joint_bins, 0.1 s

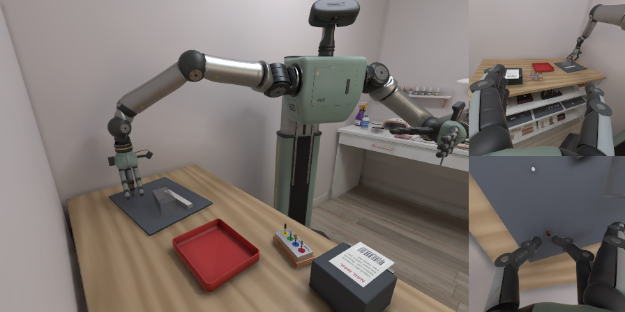R joints 127 68 105 61 50 34 115, 111 -836 49, 1 1 -100, 96 28 2, 16, tips 0 -18 145, 23 98 133, 0 16 147, -23 100 131. L joints 27 44 -21 112 -57 31 143, 479 49 267, 0 -100 -7, -100 -1 5, 126, tips 0 76 145, 23 -74 147, 0 -74 147, -23 -74 147. Torso joints 692. Base. Camera 988 -640 453, -92 23 -33, 25 97 -1

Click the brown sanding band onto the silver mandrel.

127 128 129 128 127 128 128 32 128 128 128 128 128 128 128 128 128 128 128 128 128 128 128 128 128 128 128 255 128 128 128 128 128 128 128 128 128 128 128 128 128 128 128 128
